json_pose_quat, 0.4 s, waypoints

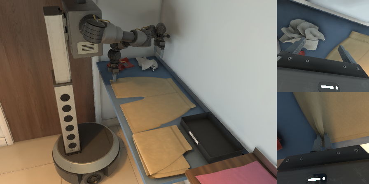R 258 31 15, 0 0 -100, -7 -100 0, 11. L 649 112 151, 0 0 -100, 0 -100 0, 110. Base. Camera -152 -1424 924, 32 77 -56, 93 -36 5
{"right": {"position": [0.258, 0.031, 0.015], "rotation": [0.002, -0.999, 0.035, 0.001], "gripper": 0.011}, "left": {"position": [0.649, 0.112, 0.151], "rotation": [0.000, 1.000, 0.000, 0.000], "gripper": 0.110}, "base": [0.000, 0.000, 0.000]}

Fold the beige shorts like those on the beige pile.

{"right": {"position": [0.259, 0.026, 0.012], "gripper": 0.006}}
